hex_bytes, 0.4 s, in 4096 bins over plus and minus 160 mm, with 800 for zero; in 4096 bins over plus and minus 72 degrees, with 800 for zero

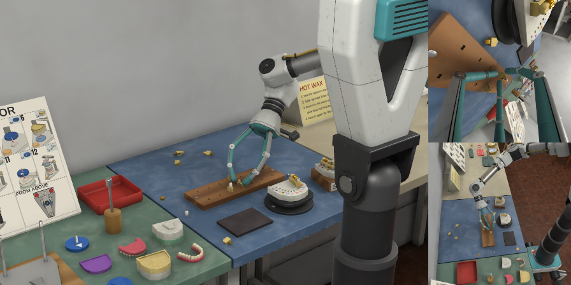R 65 837 1584, -40 66 -64, -40 -75 -53, 21, tips 0 -11 196, 17 10 199, -18 10 199. Base. Camera 869, 0 42 91, 100 1 0

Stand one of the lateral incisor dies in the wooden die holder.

80A81E7EF9047CA85EC6480079F815800800800800800800800800800
